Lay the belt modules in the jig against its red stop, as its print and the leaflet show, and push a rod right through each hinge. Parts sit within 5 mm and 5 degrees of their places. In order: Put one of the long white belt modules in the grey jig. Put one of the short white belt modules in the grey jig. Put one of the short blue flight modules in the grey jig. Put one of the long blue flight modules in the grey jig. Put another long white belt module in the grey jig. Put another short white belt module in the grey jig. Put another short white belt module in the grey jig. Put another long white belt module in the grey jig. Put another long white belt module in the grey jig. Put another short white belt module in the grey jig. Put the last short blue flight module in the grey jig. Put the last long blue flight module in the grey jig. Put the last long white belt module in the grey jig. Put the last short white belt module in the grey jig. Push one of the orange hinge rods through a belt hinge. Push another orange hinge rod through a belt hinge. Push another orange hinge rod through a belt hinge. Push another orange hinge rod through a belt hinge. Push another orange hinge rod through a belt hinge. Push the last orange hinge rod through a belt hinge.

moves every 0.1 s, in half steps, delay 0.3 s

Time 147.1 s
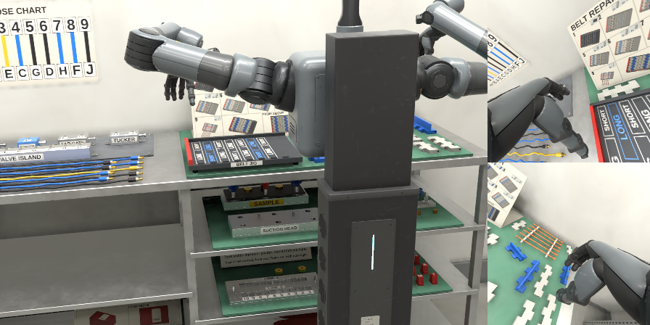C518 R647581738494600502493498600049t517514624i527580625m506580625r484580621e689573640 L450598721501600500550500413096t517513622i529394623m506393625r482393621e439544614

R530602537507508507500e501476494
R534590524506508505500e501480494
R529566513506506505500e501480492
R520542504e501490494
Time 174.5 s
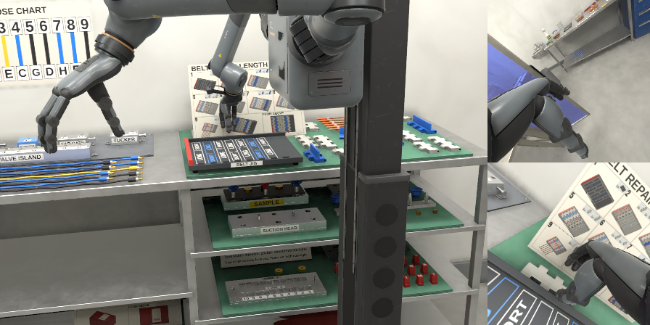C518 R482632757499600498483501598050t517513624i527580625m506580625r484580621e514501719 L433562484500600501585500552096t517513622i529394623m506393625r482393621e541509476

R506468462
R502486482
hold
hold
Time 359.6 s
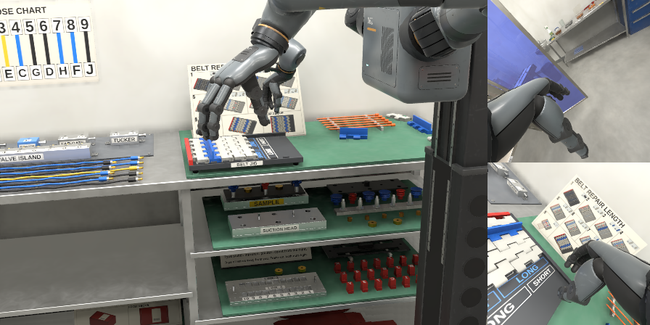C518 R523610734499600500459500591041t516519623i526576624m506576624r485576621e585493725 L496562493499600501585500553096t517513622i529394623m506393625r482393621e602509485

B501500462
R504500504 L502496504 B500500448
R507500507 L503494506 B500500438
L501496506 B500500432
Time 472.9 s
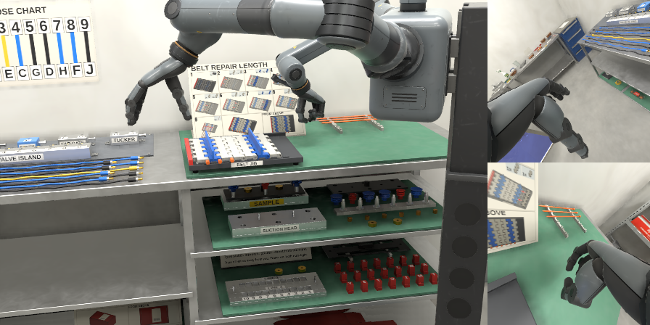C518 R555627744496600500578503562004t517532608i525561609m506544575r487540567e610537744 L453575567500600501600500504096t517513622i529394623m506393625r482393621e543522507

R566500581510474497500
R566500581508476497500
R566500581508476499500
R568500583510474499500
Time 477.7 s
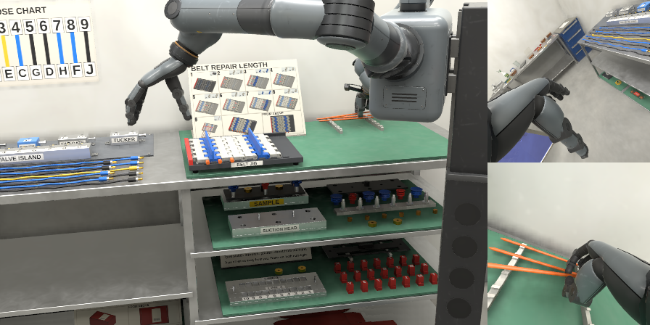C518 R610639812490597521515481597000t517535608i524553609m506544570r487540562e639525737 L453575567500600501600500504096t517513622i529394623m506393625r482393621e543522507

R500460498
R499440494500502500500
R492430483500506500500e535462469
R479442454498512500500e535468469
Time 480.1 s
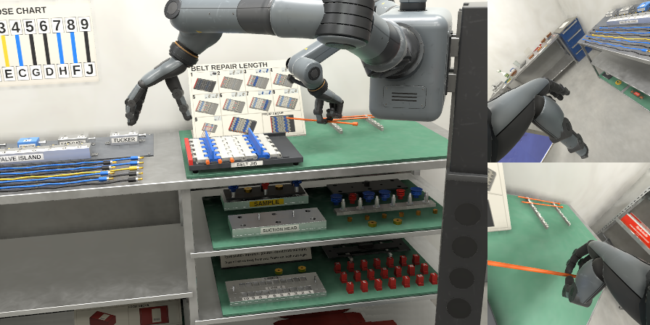C518 R565624722498600502583501556000t517535608i524553609m506544570r487540562e614535744 L453575567500600501600500504096t517513622i529394623m506393625r482393621e543521507

R443500412491528505500
R443502412491528507500
R443502412493530507500e432532473
R443500412493530507500e435528469
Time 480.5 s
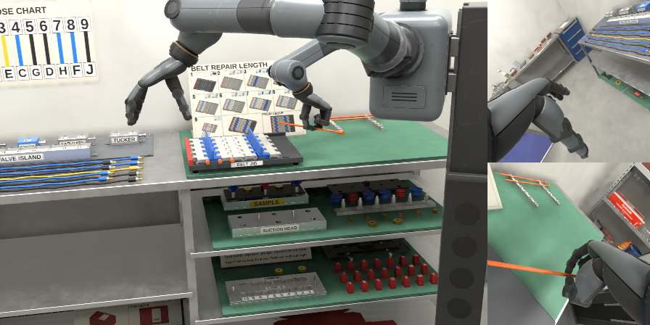C518 R554624704495600498592506540000t517535608i524553609m506544570r487540562e597544742 L453575567500600501600500504096t517513622i529394623m506393625r482393621e543521507

R441502411493528507500e437528465
R441502413495528508500
R443502414495528508500
R443500412495528510500
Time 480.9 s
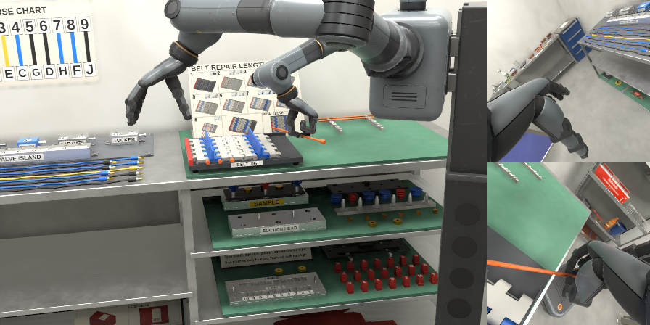C518 R540624682489599495598512516000t517535608i524553609m506544570r487540562e582552737 L453575567500600501600500504096t517513622i529394623m506393625r482393621e543521507

R441500411495528510500
R441500413495528510500
R440506415497528510500
R437522425497524510500
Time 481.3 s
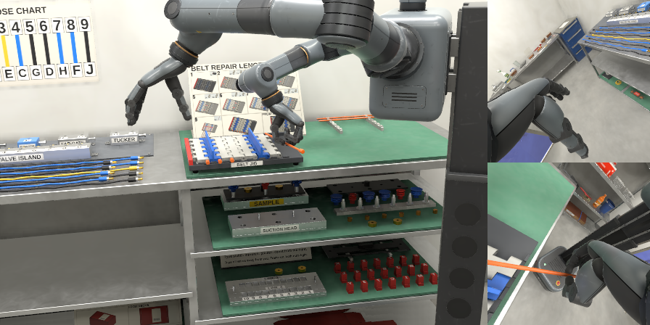C518 R527624663482598495598517494000t517535608i524553609m506544570r487540562e568558727 L453575567500600501600500504096t517513622i529394623m506393625r482393621e543521507

R434538441497518508500
R441552468
R451556489500502504500
R462550500
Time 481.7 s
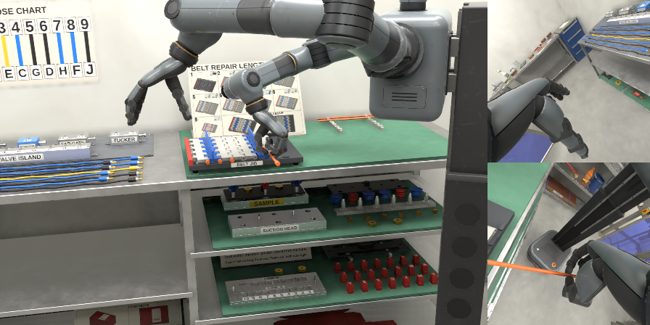C518 R513627645476597497594522475000t517535608i524553609m506544570r487540562e557562714 L453575567500600501600500504096t517513622i529394623m506393625r482393621e543521507

R474536503500500502500
R488518503
R496506502
hold
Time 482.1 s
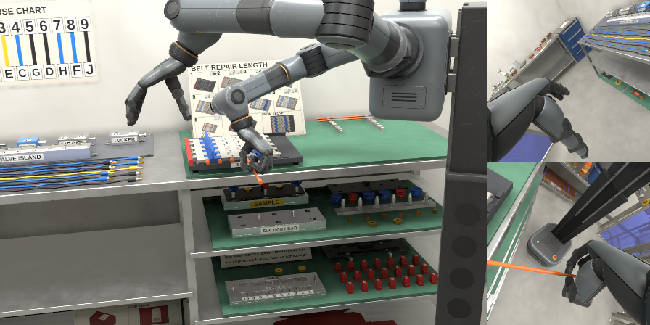C518 R503638642475597497593523472000t517535608i524553609m506544570r487540562e552567704 L453575567500600501600500504096t517513622i529394623m506393625r482393621e543521507

hold
R502500504
R501500508
R501500512
R498500516
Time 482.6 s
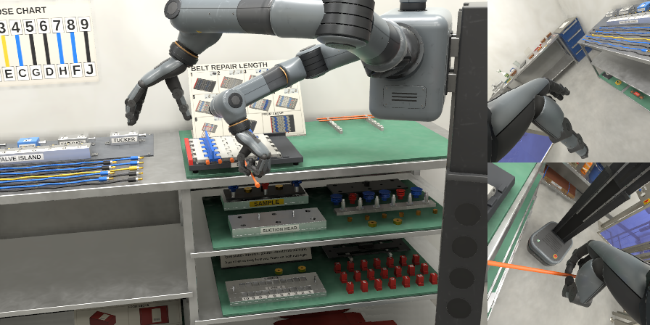C518 R502640642475597497593524472000t517535608i524553609m506544570r487540562e552568702 L453575567500600501600500504096t517513622i529394623m506393625r482393621e543521507

R498500516
R498500518
R496498520
R496498522
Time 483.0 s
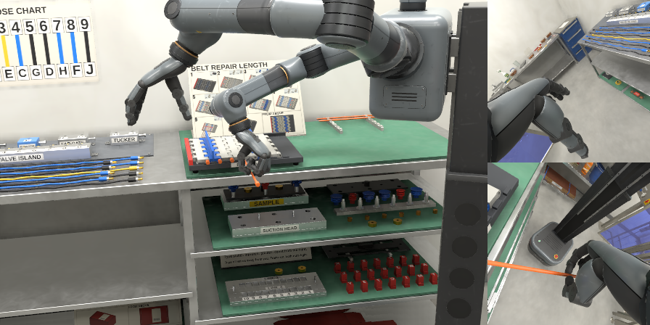C518 R502640645475597497593524472000t517535608i524553609m506544570r487540562e553568704 L453575567500600501600500504096t517513622i529394623m506393625r482393621e543521507

R499500514
hold
hold
R497500512t502503499i500497498
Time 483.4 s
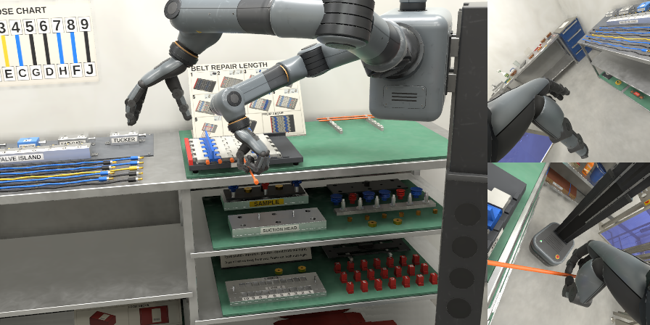C518 R501639648475597497593524472000t517535608i524553609m506544570r487540562e554567706 L453575567500600501600500504096t517513622i529394623m506393625r482393621e543521507

R495500526m500500499r500501499
R494500540m500500498r500501498
R493500550
R492500559m500500498
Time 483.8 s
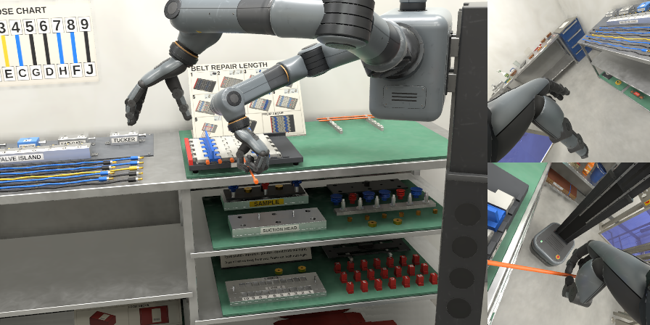C518 R501640650475597497593524472000t517536608i524553609m506544570r487540562e554567706 L453575567500600501600500504096t517513622i529394623m506393625r482393621e543521507

R491500563r500500499
R490500561
R490500555
R493500548
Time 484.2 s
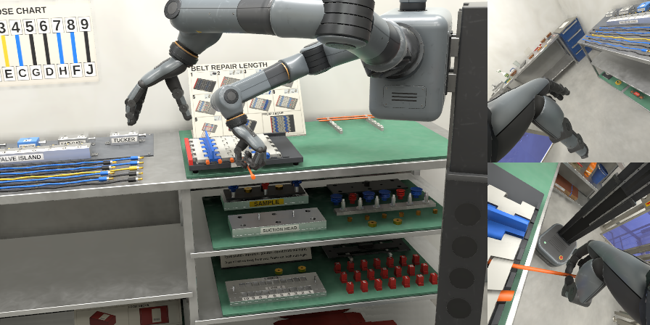C518 R499640661475597497593524472000t518536608i524553609m506544568r487541560e556566711 L453575567500600501600500504096t517513622i529394623m506393625r482393621e543521507

R494500536i500498499
R496498520t500501500i500499500
R499498506t500499500i500501500
Rt500498500i500501500
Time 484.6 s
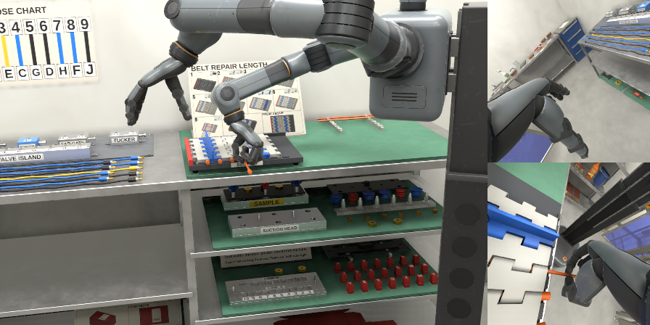C518 R497640673475597497593523472000t518536608i524553609m506544567r487541560e559565714 L453575567500600501600500504096t517513622i529394623m506393625r482393621e543521507

Rt500498500i500502500
Rt500497500i500503500
Rt500494500i501507500m500500501r500500501
Rt500496500i501508500m500500504r500499504
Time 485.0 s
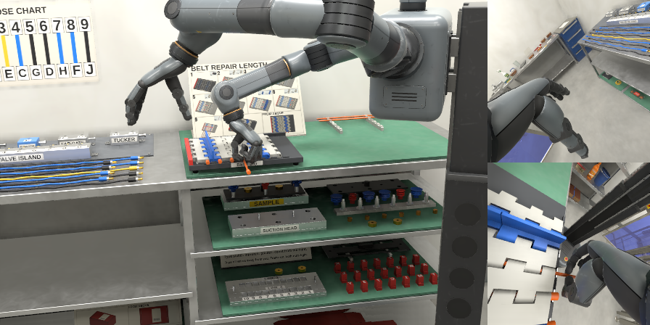C518 R497640675475597497593523472000t517535608i525554609m506544567r487541560e559564715 L453575567500600501600500504096t517513622i529394623m506393625r482393621e543521507

Rm500500506r500499505
Rm500500505r500499505
R500500496m500500504
R504500484r500500502
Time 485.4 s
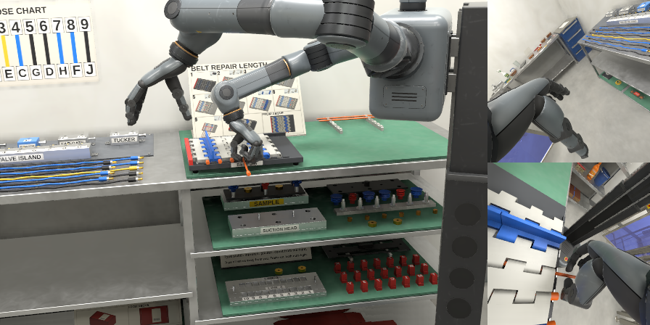C518 R497640675475597497593524472004t517531608i525559609m506544568r487541560e559564715 L453575567500600501600500504096t517513622i529394623m506393625r482393621e543521507

R505500470
R506500456
R510500445
R511500431
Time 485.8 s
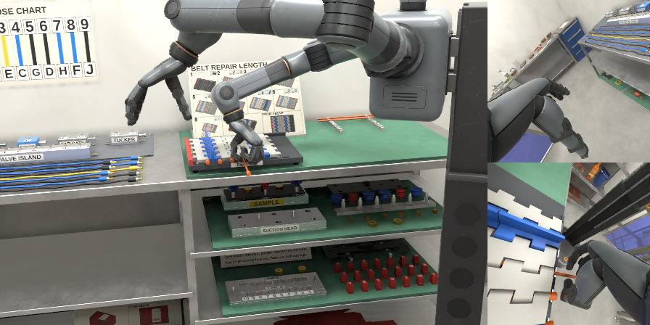C518 R497640674475597497593523472007t517529608i525563609m506543574r487540566e559565715 L453575567500600501600500504096t517513622i529394623m506393625r482393621e543521507

R512500423
R512502419
R512502421
R511502429
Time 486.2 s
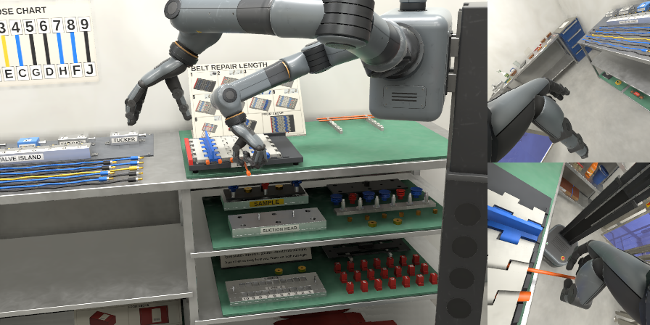C518 R499640662475597497593524472007t517529608i525563609m506543575r487540566e556566711 L453575567500600501600500504096t517513622i529394623m506393625r482393621e543521507

R510502445
R505502468
hold
hold
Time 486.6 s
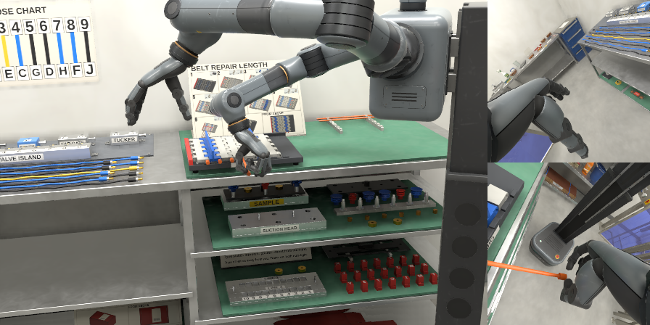C518 R502640645475597498593524472007t517529608i525563609m506543575r487540566e553567703 L453575567500600501600500504096t517513622i529394623m506393625r482393621e543521507

hold
R509508511
R514514522
R508512535
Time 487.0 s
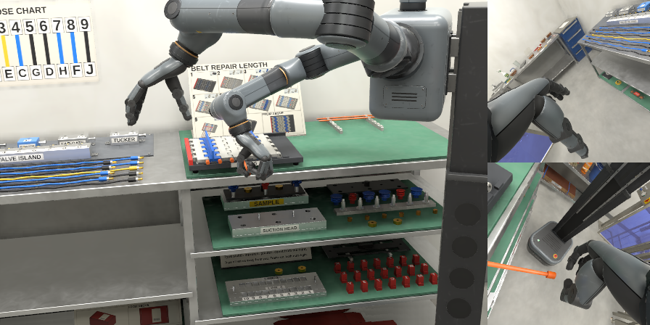C518 R502641641475597498593524472007t517529608i525563609m506543575r487540566e552568701 L453575567500600501600500504096t517513622i529394623m506393625r482393621e543521507

R499504544
R494500556
R491498565
R490498579
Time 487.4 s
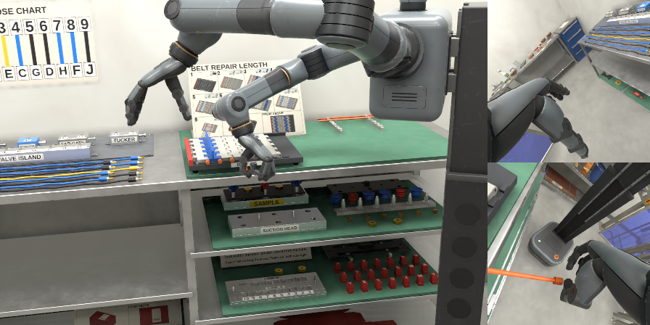C518 R504643645475597497593524472007t517529608i525563609m506543575r487540566e554569705 L453575567500600501600500504096t517513622i529394623m506393625r482393621e543521507

R491498588
R492498582
R493498568
R495500550
